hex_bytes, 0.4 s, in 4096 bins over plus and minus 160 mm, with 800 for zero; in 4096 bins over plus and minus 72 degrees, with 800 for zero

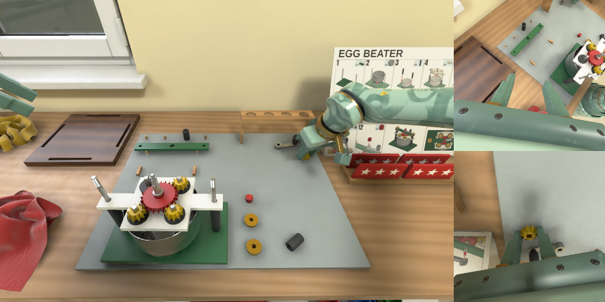R 227 416 450, -12 94 32, -94 0 -33, 27. L -366 190 347, 53 79 30, 48 0 -87, 50. Base. Head 0 42. Camera 1279, 0 67 74, 100 0 0

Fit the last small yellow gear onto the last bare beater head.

7F48077C8800800800D928008008008008008008C8800800800800800
